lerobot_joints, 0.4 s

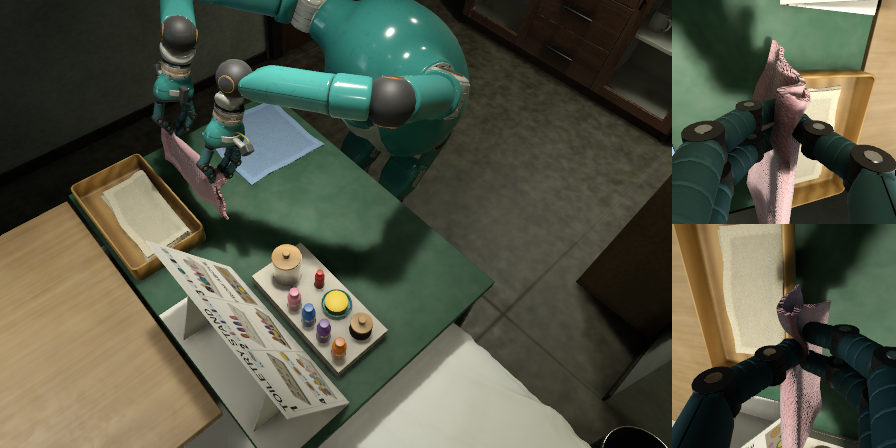R joints 130 64 -77 95 -89 87 61, 603 -149 206, 34 0 -94, -94 1 -34, 0, tips 0 5 142, 12 21 146, -12 18 145. L joints 148 47 -102 86 -75 74 65, 602 36 207, 34 -1 -94, 94 -2 34, 0, tips 0 11 146, 12 -5 147, -12 -5 148. Torso joints 356. Base. Camera 942 719 1057, -43 -40 -81, -73 68 5
{"right_j1.pos": 129.6, "right_j2.pos": 64.1, "right_j3.pos": -77.3, "right_j4.pos": 94.9, "right_j5.pos": -88.9, "right_j6.pos": 87.4, "right_j7.pos": 61.0, "right_grip.pos": 0, "right_thumb_x.pos": 0.0, "right_thumb_y.pos": 4.9, "right_thumb_z.pos": 141.8, "right_index_x.pos": 11.5, "right_index_y.pos": 21.0, "right_index_z.pos": 145.6, "right_middle_x.pos": -11.5, "right_middle_y.pos": 18.4, "right_middle_z.pos": 145.3, "left_j1.pos": 148.3, "left_j2.pos": 47.3, "left_j3.pos": -101.7, "left_j4.pos": 85.9, "left_j5.pos": -75.3, "left_j6.pos": 73.6, "left_j7.pos": 65.2, "left_grip.pos": 0, "left_thumb_x.pos": 0.0, "left_thumb_y.pos": 10.5, "left_thumb_z.pos": 146.1, "left_index_x.pos": 11.5, "left_index_y.pos": -5.5, "left_index_z.pos": 146.9, "left_middle_x.pos": -11.5, "left_middle_y.pos": -5.2, "left_middle_z.pos": 148.0, "t1.pos": 355.9, "forward.pos": 0.0, "left.pos": 0.0, "turn_left.pos": 0.0}

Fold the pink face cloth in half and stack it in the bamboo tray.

{"right_j1.pos": 127.7, "right_j2.pos": 65.9, "right_j3.pos": -79.5, "right_j4.pos": 88.9, "right_j5.pos": -96.4, "right_j6.pos": 78.9, "right_j7.pos": 53.8, "right_grip.pos": 0, "right_thumb_x.pos": 0.0, "right_thumb_y.pos": 17.2, "right_thumb_z.pos": 133.4, "right_index_x.pos": 11.5, "right_index_y.pos": 7.7, "right_index_z.pos": 141.2, "right_middle_x.pos": -11.5, "right_middle_y.pos": 6.4, "right_middle_z.pos": 141.3, "left_j1.pos": 145.8, "left_j2.pos": 37.9, "left_j3.pos": -102.5, "left_j4.pos": 72.7, "left_j5.pos": -82.2, "left_j6.pos": 68.8, "left_j7.pos": 63.7, "left_grip.pos": 0, "left_thumb_x.pos": 0.0, "left_thumb_y.pos": -13.9, "left_thumb_z.pos": 132.9, "left_index_x.pos": 11.5, "left_index_y.pos": 11.7, "left_index_z.pos": 137.9, "left_middle_x.pos": -11.5, "left_middle_y.pos": 15.6, "left_middle_z.pos": 137.3, "t1.pos": 355.3, "forward.pos": 0.0, "left.pos": 0.0, "turn_left.pos": 0.0}
